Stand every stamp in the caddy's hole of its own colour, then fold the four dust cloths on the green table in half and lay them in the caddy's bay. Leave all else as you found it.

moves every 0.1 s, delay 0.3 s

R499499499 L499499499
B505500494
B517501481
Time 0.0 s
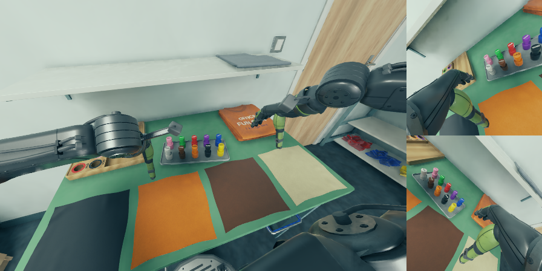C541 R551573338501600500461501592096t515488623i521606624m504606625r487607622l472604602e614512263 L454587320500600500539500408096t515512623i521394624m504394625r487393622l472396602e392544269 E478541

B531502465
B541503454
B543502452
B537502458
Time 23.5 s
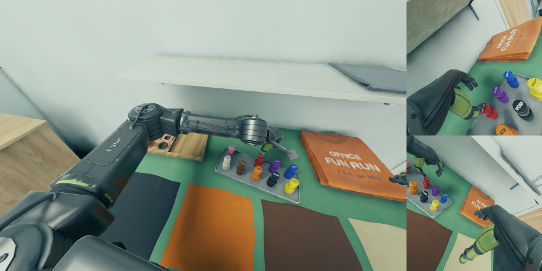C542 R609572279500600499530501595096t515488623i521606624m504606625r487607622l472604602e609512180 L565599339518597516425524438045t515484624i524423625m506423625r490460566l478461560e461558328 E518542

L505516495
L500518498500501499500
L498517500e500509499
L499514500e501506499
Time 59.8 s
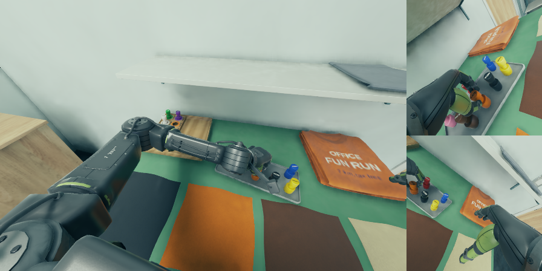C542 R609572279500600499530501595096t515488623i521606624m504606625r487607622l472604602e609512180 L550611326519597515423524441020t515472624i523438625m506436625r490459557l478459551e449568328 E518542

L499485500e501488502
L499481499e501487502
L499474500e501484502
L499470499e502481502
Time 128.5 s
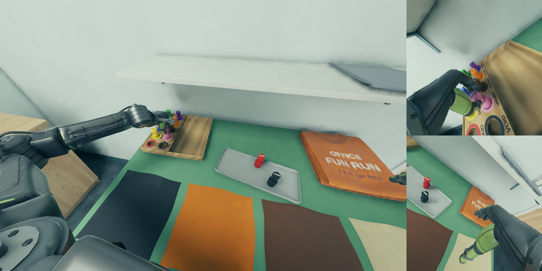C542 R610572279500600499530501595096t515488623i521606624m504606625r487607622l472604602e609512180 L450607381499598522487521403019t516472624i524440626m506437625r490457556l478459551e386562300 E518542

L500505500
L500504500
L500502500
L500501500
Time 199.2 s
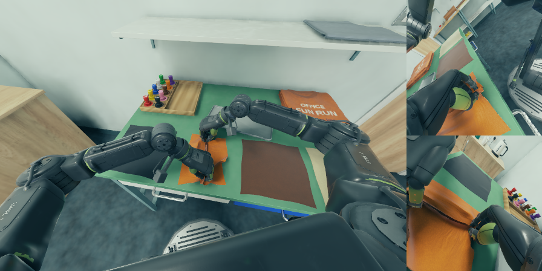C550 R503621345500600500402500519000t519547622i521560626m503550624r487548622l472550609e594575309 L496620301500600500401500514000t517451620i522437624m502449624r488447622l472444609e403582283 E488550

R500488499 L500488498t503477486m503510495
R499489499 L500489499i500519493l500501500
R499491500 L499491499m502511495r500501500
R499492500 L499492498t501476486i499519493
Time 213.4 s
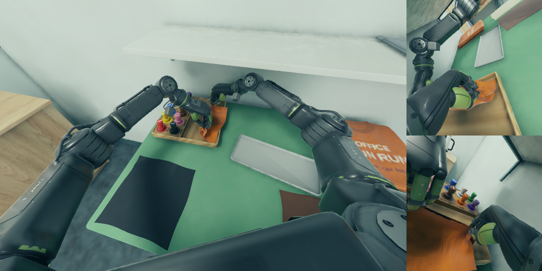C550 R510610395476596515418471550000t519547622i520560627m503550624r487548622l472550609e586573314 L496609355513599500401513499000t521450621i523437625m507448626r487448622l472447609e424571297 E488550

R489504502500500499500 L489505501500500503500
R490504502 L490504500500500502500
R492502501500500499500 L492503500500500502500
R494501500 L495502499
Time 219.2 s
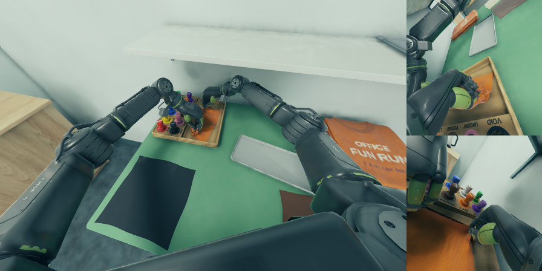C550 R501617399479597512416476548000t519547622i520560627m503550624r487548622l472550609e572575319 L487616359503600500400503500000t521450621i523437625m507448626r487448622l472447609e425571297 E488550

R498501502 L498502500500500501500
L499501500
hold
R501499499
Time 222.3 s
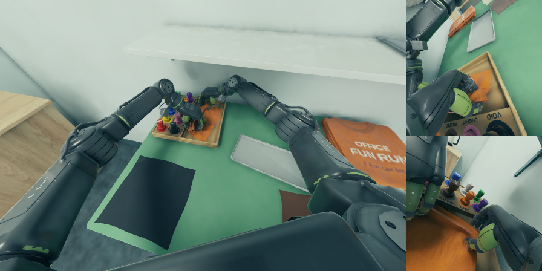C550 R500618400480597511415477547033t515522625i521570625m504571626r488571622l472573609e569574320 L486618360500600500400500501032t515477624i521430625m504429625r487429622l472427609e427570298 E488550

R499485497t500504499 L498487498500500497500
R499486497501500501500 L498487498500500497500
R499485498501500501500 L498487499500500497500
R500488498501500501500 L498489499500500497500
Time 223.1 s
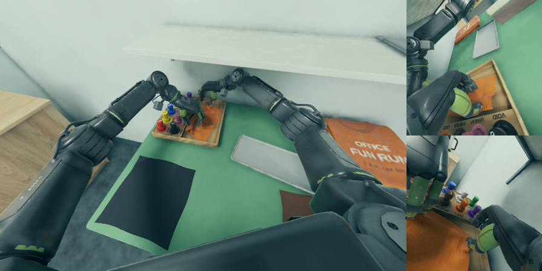C550 R500609400477596513416474547032t515523624i521570625m504571626r488571622l472573609e572572320 L485609360508600500400508502032t515477624i521430625m504429625r487429622l472427609e424569297 E488550

hold
hold
L501500497500500501500
L502501495500501503500e501494501
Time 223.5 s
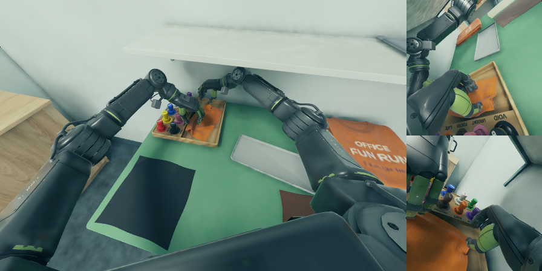C550 R500607400476596513416473547032t515523624i521570625m504571626r488571622l472573609e573572320 L485607360510599500401510502032t515477624i521430625m504429625r487429622l472427609e423568297 E488550

L503501493500501505500e502494502
L504501492501501506500
L506503490501502507500
L506503489501502507500
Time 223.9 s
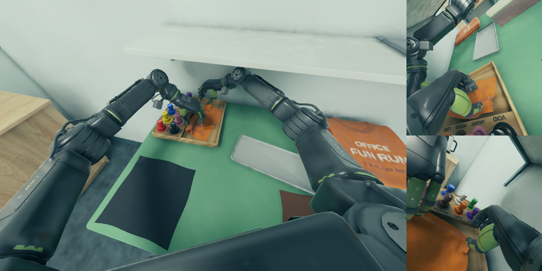C550 R500607400476596513416473547032t515523624i521570625m504571626r488571622l472573609e573572320 L486608358506600499400506502032t515477624i521430625m504429625r487429622l472427609e423567298 E488550

L506503489500502508500
L505504490500502508500
L506505491501502507500
L504507492501502507500
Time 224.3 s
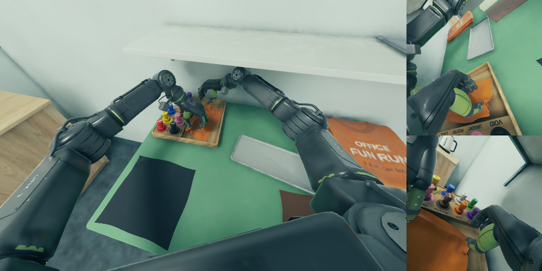C550 R500607400476596513416473547032t515523624i521570625m504571626r488571622l472573609e572572320 L488610355495600500400495505032t515477624i521430625m504429625r487429622l472427609e425566298 E488550

L503507493501501507500
L502507495500501506500
L502506497500501504500
L501505498
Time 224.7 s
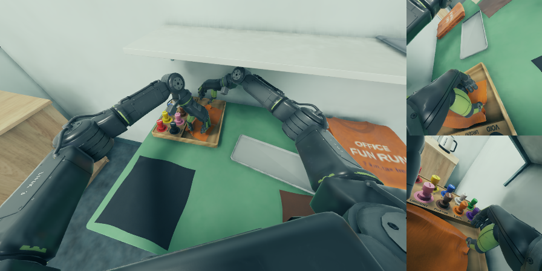C550 R500607400476596513416473547032t515523624i521570625m504571626r488571622l472573609e572572320 L490613352483599501402483508032t515477624i521430625m504429625r487429622l472427609e427565299 E488550

L500502498500500501500
hold
hold
hold
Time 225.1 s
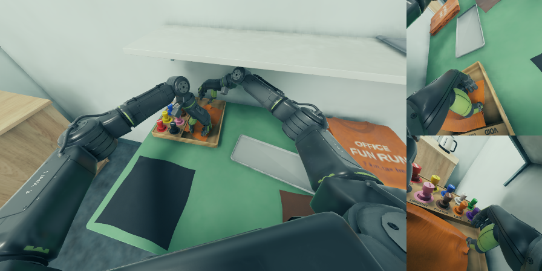C550 R500607400476596513416473547032t515523624i521570625m504571626r488571622l472573609e572572320 L491615351479598501403479508032t515477624i521430625m504429625r487429622l472427609e429565299 E488550

hold
L499500499
hold
L499500498
L499500498
L499500499
L499500499
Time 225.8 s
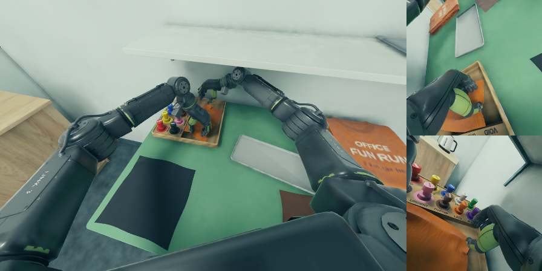C550 R500607400476596513416473547032t515523624i521570625m504571626r488571622l472573609e572572320 L491615351479598501403479509032t515477624i521430625m504429625r487429622l472427609e429565299 E488550

L499500499
L500500498
L501500498
L503500498
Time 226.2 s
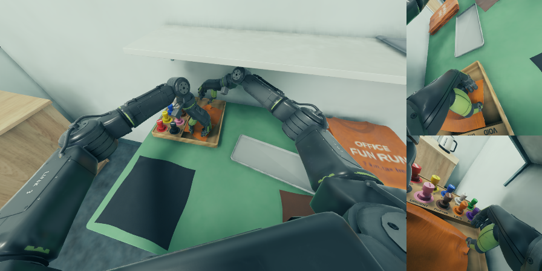C550 R500607400476596513416473547032t515523624i521570625m504571626r488571622l472573609e572572320 L490616351479598501403479508032t515477624i521430625m504429625r487429622l472427609e429566299 E488550

L504501497
L505501497
L505500497
L505500497
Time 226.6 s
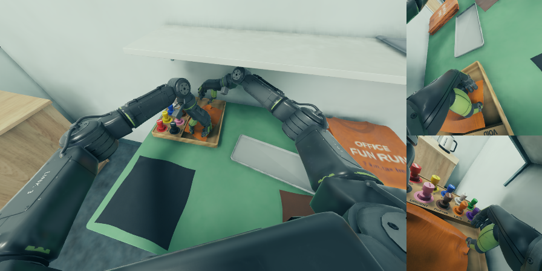C550 R500607400476596513416473547032t515523624i521570625m504571626r488571622l472573609e572572320 L491616351479598501403479509032t515477624i521430625m504429625r487429622l472427609e429566299 E488550

L505500497
L504500498
L503500498
L502500498
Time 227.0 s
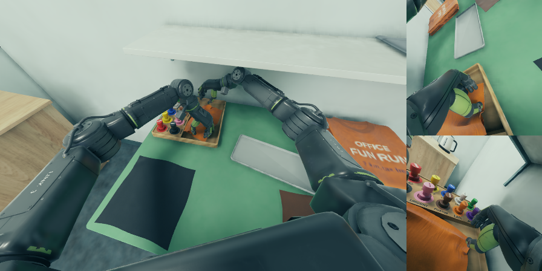C550 R500607400476596513416473547032t515523624i521570625m504571626r488571622l472573609e572572320 L494617350479598501403479509032t515477624i521430625m504429625r487429622l472427609e431566299 E488550

hold
hold
hold
L499499499501500498500
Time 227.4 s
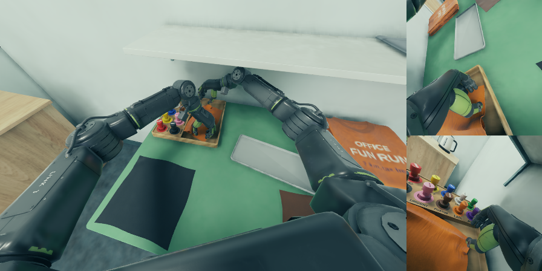C550 R500607400476596513416473547032t515523624i521570625m504571626r488571622l472573609e572572320 L495618350479598501403479509032t515477624i521430625m504429625r487429622l472427609e432567299 E488550

L498501499500500496500
L497503500499500493500
L496504501499500491500
L496504501500500491500
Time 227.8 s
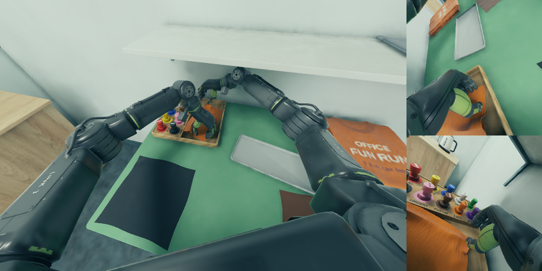C550 R500607400476596513416473547032t515523624i521570625m504571626r488571622l472573609e572572320 L495618350482598501402482509032t515477624i521430625m504429625r487429622l472427609e431568299 E488550

L496503501500500493500
L497502500500500495500
L498501500m499500500
hold
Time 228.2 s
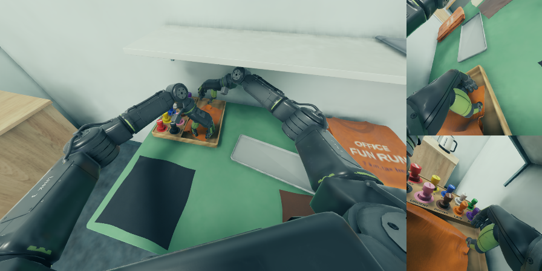C550 R500607400476596513416473547032t515523624i521570625m504571626r488571622l472573609e572572320 L495619350494600501401494509032t515477624i521430625m504429625r487429622l472427609e428571298 E488550

hold
hold
Li499499500
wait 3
L500501499t499501500
L501501499m501501500
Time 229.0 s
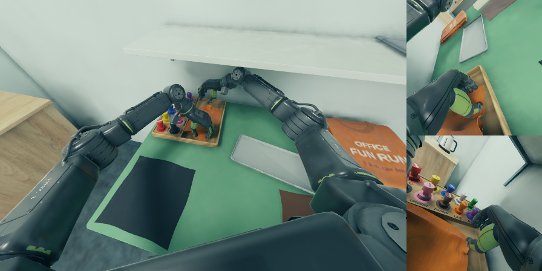C550 R500607400476596513416473547032t515523624i521570625m504571626r488571622l472573609e572572320 L495619350497600501400497509032t515476624i520430625m503429625r487429622l472427609e427573297 E488550

L503500499m501500501
L505501499i501499501
L506501499
L506501498t499499500
L505501498i500497500
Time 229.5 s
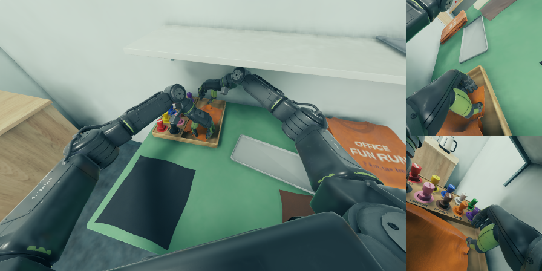C550 R500607400476596513416473547032t515523624i521570625m504571626r488571622l472573609e572572320 L496619351497600501400497509032t515478624i520430625m504431625r487429622l472427609e427572297 E488550

L504501498t500498500
L503501498i500496500m500498500
L503500498
L503500498t501498500i500497501m499497501
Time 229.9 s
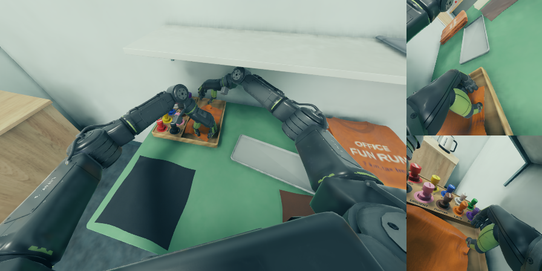C550 R500607400476596513416473547032t515523624i521570625m504571626r488571622l472573609e572572320 L498619351497600501400497509032t514478624i521431625m505431625r487429622l472427609e429572298 E488550

hold
hold
hold
L499496499500500499500
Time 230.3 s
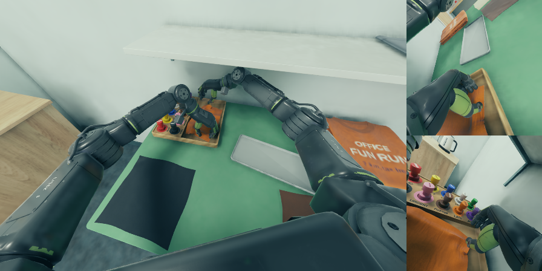C550 R500607400476596513416473547032t515523624i521570625m504571626r488571622l472573609e572572320 L499619350497600501400497509032t515476625i521429626m504429626r487429622l472427609e430572298 E488550

L499493498m500499500
L499489498499500498500t500501500i500501500
L499485498499500497500m500501499
L499484499500500496500
L499486499500500496500
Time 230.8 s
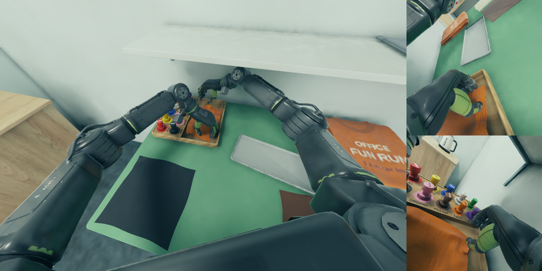C550 R500607400476596513416473547032t515523624i521570625m504571626r488571622l472573609e572572320 L499617350499600500400499509033t515476624i521428626m504428626r487429622l472427609e429572298 E488550

L499491499i500501499
L499496499
hold
hold
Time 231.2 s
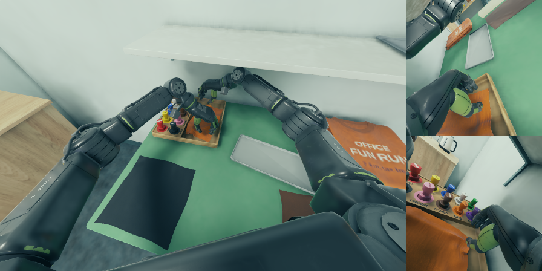C550 R500607400476596513416473547032t515523624i521570625m504571626r488571622l472573609e572572320 L499611350503600500400503509032t515477624i521429626m504429625r487429622l472427609e428571298 E488550

R498498493500499499500t500499500i500501500m500501500r500501500l500501500 L497496494
R497499487500498498500t500497500i500504500m500503500r500504500l500504500 L495494489500501500500t500501500i500499500m500499500r500499500l500499500
R495499480499497497500 L493492484500502500500
R494499475498496497500t500495500i500506500m500505500r500506500l500506500 L492492479t500505500i500495500m500495500r500496500l500495500
R492499469498495496500t500495500m500505500 L489494473500502500500r500496500
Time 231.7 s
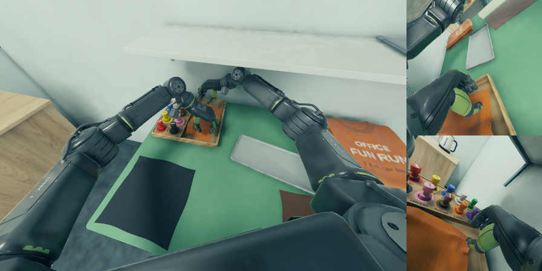C550 R499607398477596513415473546033t515523624i521571625m504571626r488571622l472573609e574572319 L499610349503600500400503509032t515477624i521430625m504429625r487429622l472427609e426571297 E488550

R491500465498495495500t500495500i500504500m500505500r500504500l500504500 L487497468499502501500t500505500i500495500m500495500r500495500l501495500
R491500462498494495500t500495500i500504500m500505499r500504500l500504500 L486498466499502501500t500505500i500495500m500495500r500495500l501495500e474503489
R491499462498493495500t500495500i500505500m500504499r500505500l500505500 L486499465500502501500t500505500i500495500m500495500r500495500l500495500e474502488
R491499463498493495500t500494500i500506500m500505500r500506500l500506500 L485499465500502501500t500507500i500494500m500494500r500494500l500495500e475503487
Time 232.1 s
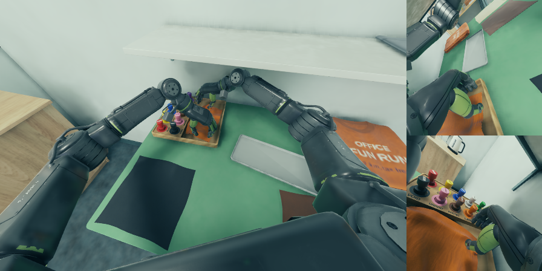C550 R497607387481598509411479541045t515517624i521577625m504577626r488578622l472580609e579572318 L495608339503600500401503512041t515481624i521425625m504425625r487425622l472422609e416573294 E488550

R491499463498494494500i500505500m500505500r500505500 L486500466499502500500l500496500e477504486
R491500463498494494500t501494500i500506500m500506500r500506500l501502500 L486500466499502500500t500507500i500493500m500494500r500493500l500494500
R491500463498494495500l501503499 L486499466500502501500i500495500r500495500l500496500
R492500465497494496500t500494500i500505500m500505500r500505500l500505498e501495501 L487499468500502501500t501507500i500493500m500493500r500493500l500494499
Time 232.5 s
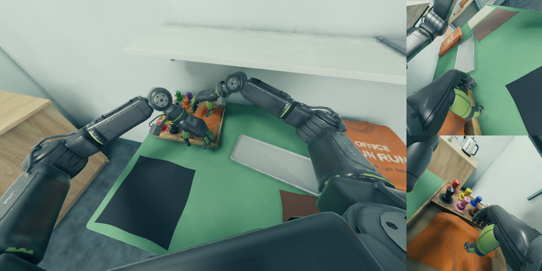C550 R494607371488599506406487533058t514511624i521584625m504583625r488584622l472587609e583571317 L489608325501600500401501514055t515488625i521418625m504418625r487418622l472415609e405574288 E488550

R493500469497494496500t500495500i500504500m500505500r500505500l500504499 L488499472
R494499474498495496500t500495500i500504500m500505500r500504500 L490499476499502501500t500505500i500495500m501495500r500495500l500496498
R494500478499496496500t500496500i500504500m500504500r500503500l500502499 L492499480t500504500i500496500m501496500r500496500l500495498
R496499484r500502500l500503499 L494499485m500497500
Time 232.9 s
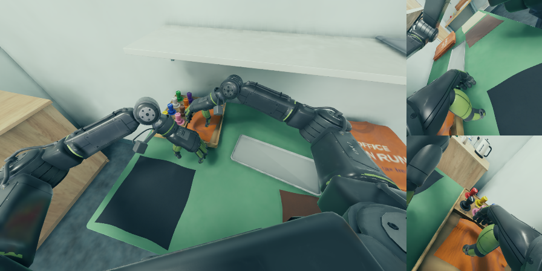C550 R491608356495600502403495525070t515504624i521590625m504590625r487590622l472591608e584569317 L484608311501600500401500517070t515495625i521411625m503411625r487410622l472409609e396575281 E488550

R497499488499498499500i500501500 L496499489
R499499493 L498499494
hold
hold
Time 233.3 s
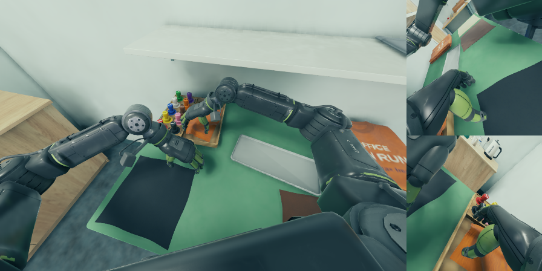C550 R489608348500600501402499520080t515499624i521594625m504594625r487594622l473594608e584569317 L481608303500600500402500519079t515500625i521406625m504406625r487406622l473405607e393575278 E488550

hold
hold
hold
B496506499
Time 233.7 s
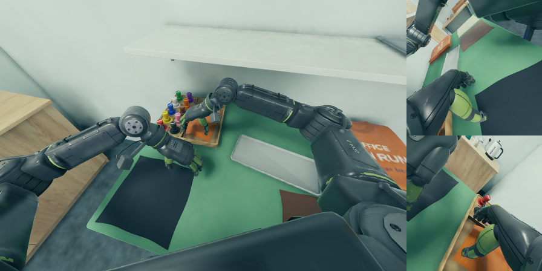C550 R489608347500600500402500519080t515499624i521594625m504594625r487594622l472596607e583569317 L480608302500600499402500519079t515500625i521406625m504406625r487405622l473405607e392575278 E488550

B489517496
B482528493
R495497495501500499500 B475538492
L497499496 B470545490
B468550489
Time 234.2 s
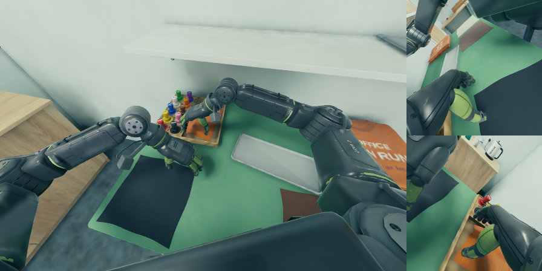C550 R488608346499600499402499519080t515499624i521594625m504594625r487594622l472596607e580569314 L480608302499600499402499519079t515500625i521406625m504406625r487405622l473405607e389575275 E488550

B467552488
R501500501 B468550489
B470545490
B475539491
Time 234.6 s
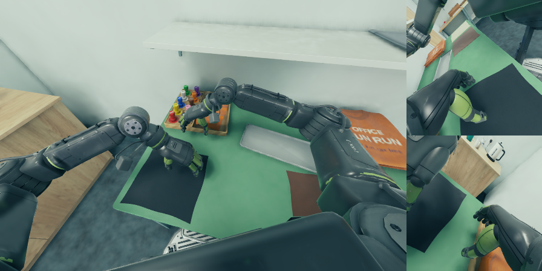C550 R489608346500600500402500519080t515499624i521594625m504594625r487594622l472596607e581569315 L480608302500600499402500519079t515500625i521406625m504406625r487405622l473405607e390575276 E488550

B481530493
B487519496
B494508498
hold
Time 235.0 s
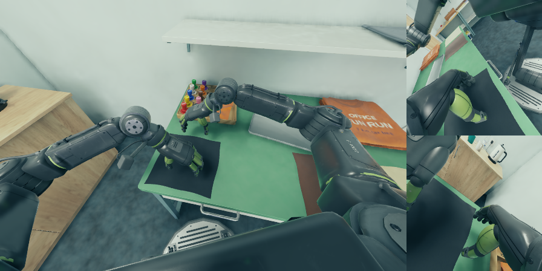C550 R489608347500600500402500519080t515499624i521594625m504594625r487594622l472596607e583569317 L481608303500600500402500519079t515500625i521406625m504406625r487405622l473405607e392576278 E488550

hold
hold
hold
hold
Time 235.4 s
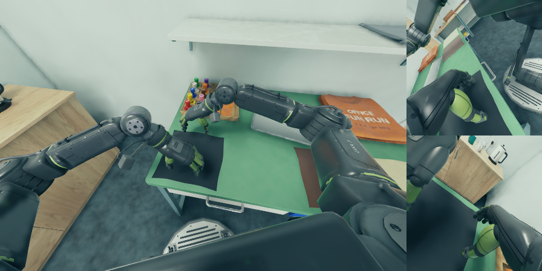C550 R489608347500600500402500519080t515499624i521594625m504594625r487594622l472596607e584569318 L481608303500600499402500519079t515500625i521406625m504406625r487405622l473405607e393576279 E488550

hold
hold
hold
R500499499 Lt500501500i500499500
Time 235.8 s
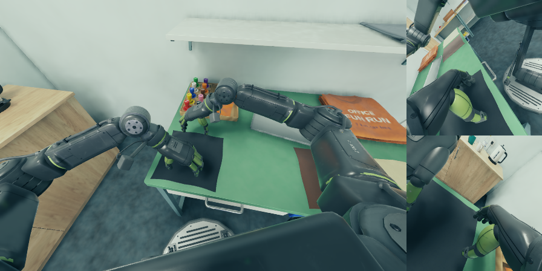C550 R489608347500600500402500519080t515499624i521594625m504594625r487594622l472596607e583569317 L480608302500600499402500519079t515500625i521406625m504406625r487405622l473405607e393575278 E488550

Lt500503500i501496500m501498500r500507500l500501501
Lt500507499i501494500m501494500r501533491l502520504
Lt500509499i502494500m502490500r502551468l506547492
Lt500508499i502493499m502490500r502541451l507553466
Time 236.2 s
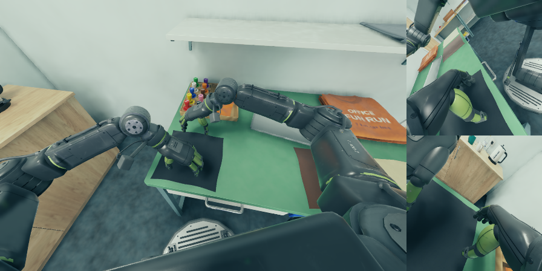C550 R489608347500600500402500519080t515499624i521594625m504594625r487594622l472596607e583569317 L480608302500600499402500519080t515501625i521405625m504406625r487406622l473405607e392575278 E488550

Lt500505499r501517460l503531451
Lr501503481l500506467
Li500499500l499498486
Li500499500r500500498
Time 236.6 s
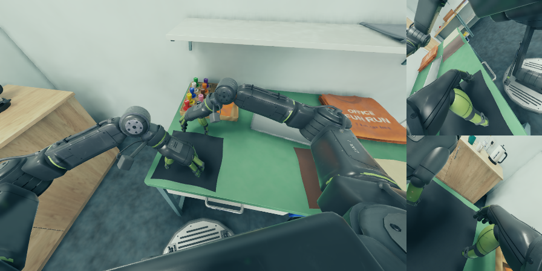C550 R489608347500600500402500519080t515499624i521594625m504594625r487594622l472596607e583569317 L480608302500600499402500519096t515511623i524396625m506395625r489459580l479461585e392575278 E488550

Ri500501500 Lr500500496l501500497
Rt500497500i501504500m501502500r500493499l500498501 Lr500500498
Rt500493500i502508500m501506501r501467491l502480504 Lr500500498
Rt500491499i502509499m502509500r502449468l506453493
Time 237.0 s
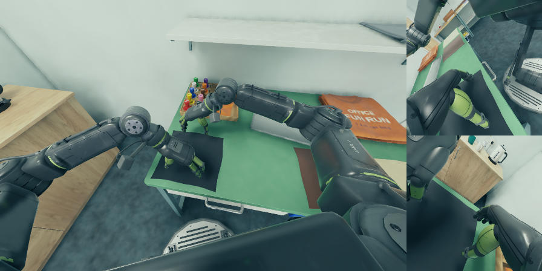C550 R489608347500600500402500519080t515499624i521594625m504594625r487594622l472596607e583569317 L480608302500600499402500519096t515512623i524394624m506394625r490460569l478461561e392575278 E488550

Rt500492498m502509500r502459452l507447466
Ri501503500r501483460l503470453
Ri501502500r501497481l501492466
Rm500501500l500503487
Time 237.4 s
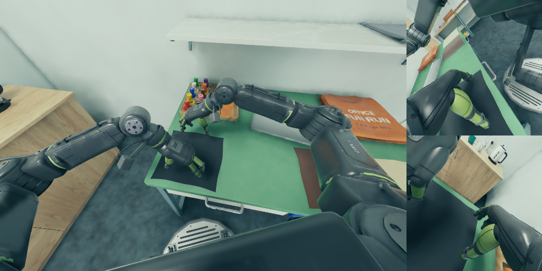C550 R489608347500600500402500519094t515492624i523602625m505600626r488558609l475570610e583569317 L480608302500600499402500519096t515512623i524394624m506394625r490460567l479461560e392575278 E488550

Rr500500498l501500497
Rr500500498l501500498
Rr500500498l500500498
Rr500500498l500500498
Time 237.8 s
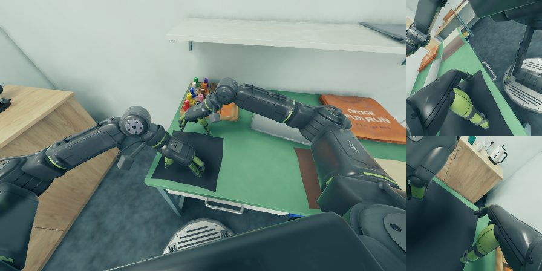C550 R489608347500600500402500519096t515488623i524606624m506606625r490540569l479539562e583569317 L480608302500600499402500519096t515512623i524394624m506394625r490460566l479461560e392575278 E488550

Rr500500498l500500498
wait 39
R500500499t500518502i500486501m500488500 L500500499t500488501i500512501m500512500
R500501499 L500501499
R500502499t500515501i500488500m500489500 L500502499t500487501i500512500m500512500
R501503500t500511500i500489500m500488500 L499503499i500511500m500512500
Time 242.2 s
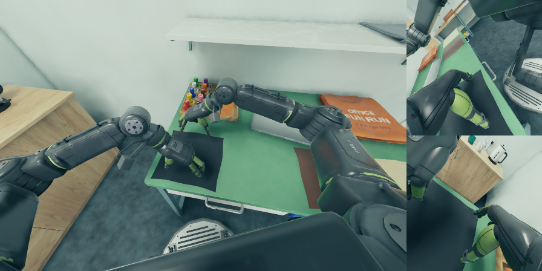C550 R489608347500600500402500519095t515492624i524601625m506603626r490540566l479539560e583569317 L480608302500600499402500519096t515510624i524398625m506397625r490460566l479461560e392575278 E488550

R501505500t500506500i500489500m500488500 L499504499i500512500m500512500
R501506500t500506500i500496500m500489500 L500505499i500505500m500511500
R501506499i500496500m500495500 L500506500t500497498i500505500m500505500
R501506499t500504500 L500506500t500491499m500503500
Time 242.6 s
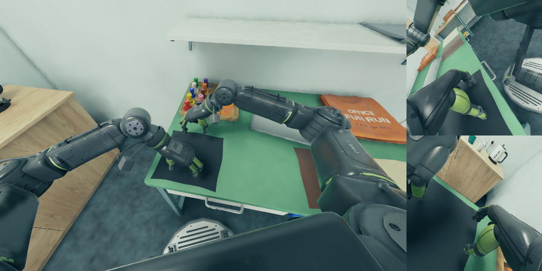C550 R489610347500600500402500519059t515510625i524583626m506586626r490540566l479539560e583570317 L480610302500600499402500519066t515496626i524415626m506414625r490460566l479461560e392576278 E488550

R501506499t501514498i499491499m500494498r500501498l500500498 L500506499t500501500i500501500
R501507500t500504499i500497499m500497499r500500499l500500499 L500506499501501500500t500491500i500506499m500506499r500500498l500500499
R501507500t500497500i500502500m500501500r500500501l500500501 L499506499t500495500i500501500m500500499r500500499l501500500
R501506500r500500501l500500501 L499507499t501488499i500505500m500504499r500500499l500500499
